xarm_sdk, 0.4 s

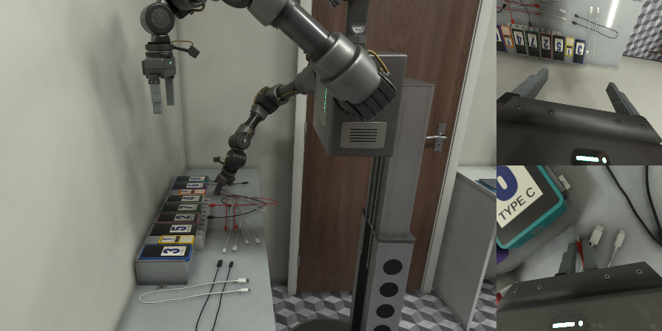R 536 -418 818, 47 -16 -87, -33 -94 0, 14. L 572 183 1339, 0 0 -100, 0 100 0, 110. Base. Camera 299 1087 1502, 5 -94 -34, -100 -6 0
right.set_servo_cartesian([535.8, -418.3, 817.7, 180.0, -30.0, -19.3])
right.set_gripper_position(107)
left.set_servo_cartesian([571.8, 182.6, 1339.0, 180.0, -0.1, 180.0])
left.set_gripper_position(850)
base.move(0.0, 0.0, 0.0)

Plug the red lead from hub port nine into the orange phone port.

right.set_servo_cartesian([533.4, -417.6, 819.4, 180.0, -30.1, -19.3])
left.set_servo_cartesian([571.4, 182.5, 1339.2, 180.0, -0.1, 180.0])
